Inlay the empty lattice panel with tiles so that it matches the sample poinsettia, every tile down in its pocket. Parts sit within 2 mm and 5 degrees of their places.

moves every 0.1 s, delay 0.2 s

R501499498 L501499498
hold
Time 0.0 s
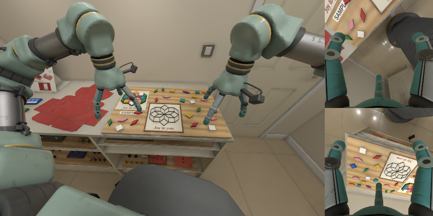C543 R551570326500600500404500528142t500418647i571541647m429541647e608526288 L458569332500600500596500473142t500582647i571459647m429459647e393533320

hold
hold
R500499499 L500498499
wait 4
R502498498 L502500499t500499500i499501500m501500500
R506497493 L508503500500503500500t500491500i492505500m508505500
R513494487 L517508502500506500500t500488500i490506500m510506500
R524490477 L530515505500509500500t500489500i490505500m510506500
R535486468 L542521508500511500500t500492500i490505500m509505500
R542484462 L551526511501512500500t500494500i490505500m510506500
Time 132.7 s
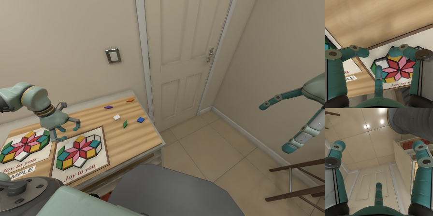C543 R584557296500600500404500528142t500418647i571541647m429541647e633522251 L376618336500600500584500555044t500530633i526485633m474485633e360543271

L455511545501523501500
L458513541501522501500
L463513536500522501500
L472511527500520501500
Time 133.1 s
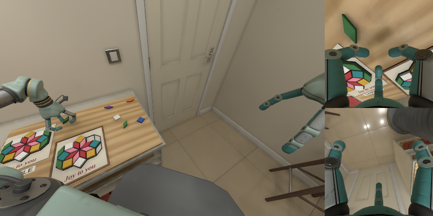C543 R584557296500600500404500528142t500418647i571541647m429541647e633522251 L360621352501600500595499530044t500530633i526485633m474485633e363556284

L482507519500516501500
L490503509501510501500
L496500503501505501500
hold
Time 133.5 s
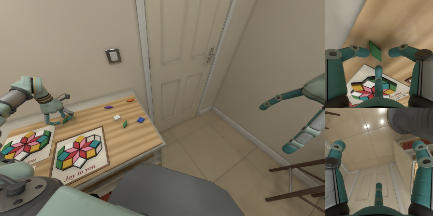C543 R584557295500600500404500528142t500418647i571541647m429541647e633522251 L351625362501600499600499509044t500530633i526485633m474485633e368564294

hold
hold
L501502500t500494500i496502500m504503500
L501505500i495503500
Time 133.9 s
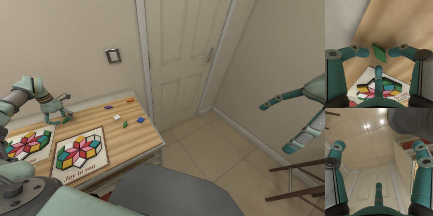C543 R584557295500600500404500528142t500418647i571541647m429541647e633522251 L350625362500600500600500506044t500530633i526485633m474485633e368564294

Lt500494500m505503500
Lt500496500i495503500m505503500
Li495503500m505503500
Lt500497500i495503500m505503500
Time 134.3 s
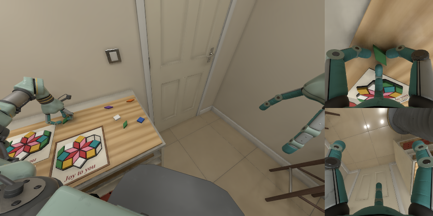C543 R584557295500600500404500528142t500418647i571541647m429541647e633522251 L350627363500600500600500506033t500524633i521488633m479488633e369565294

Lt500497500i495503500m505503500
Lt500496500i495503500m505503500
L501499499t500500498i498501498m502501498
Lt500499498i497502497m503502497
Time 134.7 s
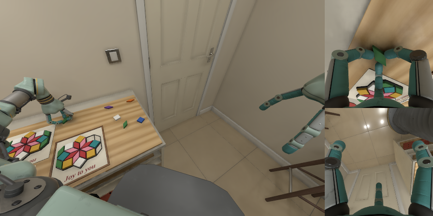C543 R584557295500600500404500528142t500418647i571541647m429541647e633522251 L350627363500600500600500506024t500521634i517490634m483490634e369565294

hold
Li499502499
hold
L501497498
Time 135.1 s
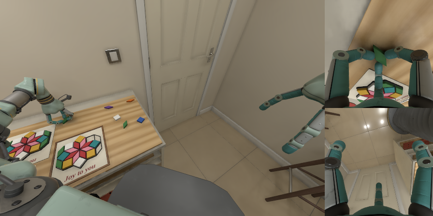C543 R584557296500600500404500528142t500418647i571541647m429541647e633522251 L350627363500600500600500506023t500522633i515491632m484490633e369565295

L500493498
L502487498500499500500
L508482495500496500500m501503499
L517480490500491500500
L531481483500486500500
